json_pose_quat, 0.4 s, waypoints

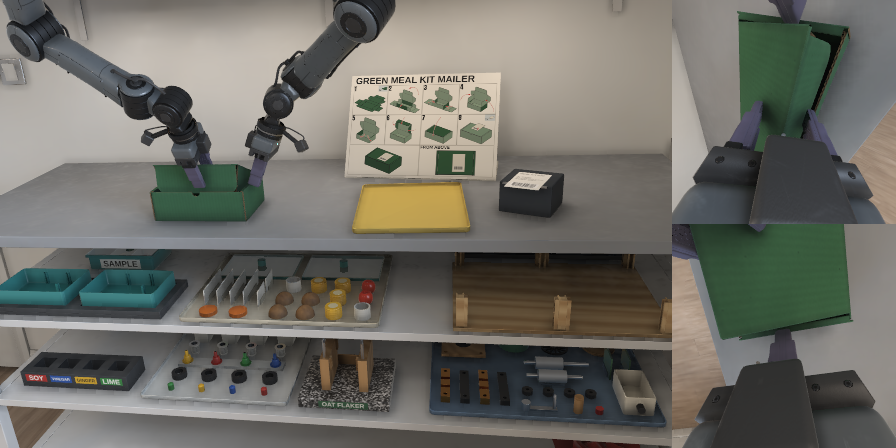R 295 -123 85, 1 38 -92, 100 -1 0, 0. L 264 -3 116, 49 -1 -87, -87 1 -49, 59. Base. Camera -1118 -590 534, 91 18 -36, 16 -98 -6
{"right": {"position": [0.295, -0.123, 0.085], "rotation": [0.138, -0.698, -0.688, -0.140], "gripper": 0.000}, "left": {"position": [0.264, -0.003, 0.116], "rotation": [0.176, -0.681, 0.688, -0.182], "gripper": 0.059}, "base": [0.000, 0.000, 0.000]}

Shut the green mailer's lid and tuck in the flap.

{"right": {"position": [0.294, -0.124, 0.081], "rotation": [0.134, -0.700, -0.688, -0.136]}, "left": {"position": [0.244, -0.002, 0.095], "rotation": [0.108, -0.695, 0.702, -0.110], "gripper": 0.066}}
